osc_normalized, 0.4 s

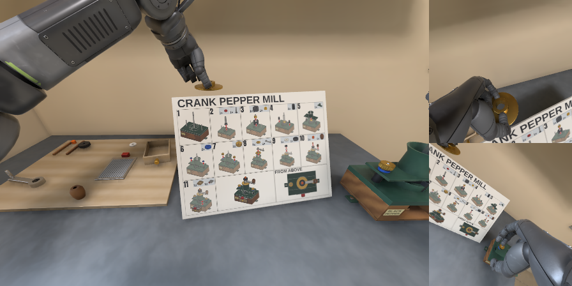R 403 -322 303, 0 0 -100, 100 1 0, 36, tips 15 21 124, 23 72 125, 6 72 126, -10 40 66, -21 39 60. L 654 12 278, 5 -44 -90, -99 -11 0, 17, tips 17 -24 107, 17 -68 108, 6 -45 63, -10 -42 56, -22 -42 51. Base. Head 0 17. Camera 216 -2 367, 86 0 -52, 0 -100 0

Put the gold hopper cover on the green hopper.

[-0.001, -0.002, 0.000, 0.000, 0.000, 0.000, 0.26, 0.000, 0.000, 0.000, 0.000, 0.000, 0.000, 0.000, 0.000, 0.000, 0.000, 0.000, 0.000, 0.000, 0.000, 0.000, -0.188, -0.580, -0.001, 0.001, 0.002, -0.245, 0.94, 0.000, 0.000, 0.000, 0.000, 0.000, 0.000, 0.000, 0.000, 0.000, 0.000, 0.000, 0.000, 0.000, 0.000, 0.000, 0.000, 0.000, 0.000, 0.000, 0.000]
